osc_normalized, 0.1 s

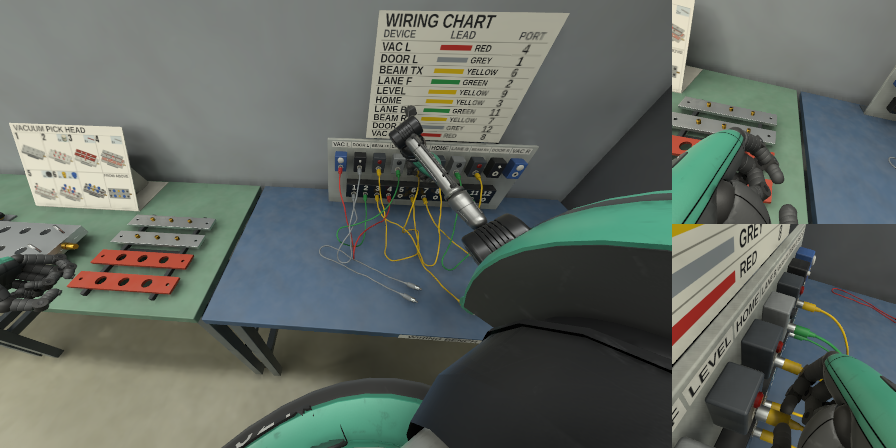R 504 -571 180, 38 -17 -91, -56 -82 -8, 2, tips 17 34 107, 18 57 110, 6 45 63, -10 43 55, -22 42 51. L 481 289 224, -22 -73 -65, -97 24 5, 11, tips 18 -28 106, 17 -65 108, 6 -43 74, -10 -40 66, -21 -39 60. Base. Head -28 45. Camera 79 -38 596, 61 -33 -72, -47 -88 1

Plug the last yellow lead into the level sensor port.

[0.000, 0.000, 0.000, 0.000, 0.000, 0.000, 0.90, -0.001, -0.010, 0.002, 0.000, 0.009, 0.002, 0.000, 0.000, 0.000, 0.000, 0.000, 0.000, 0.000, 0.000, 0.000, 0.000, 0.000, 0.000, 0.000, 0.000, 0.000, 0.75, 0.000, 0.000, 0.000, 0.000, 0.000, 0.000, 0.000, 0.000, 0.000, 0.000, 0.000, 0.000, 0.000, 0.000, 0.000, 0.000, 0.000, 0.000, 0.000, 0.000]
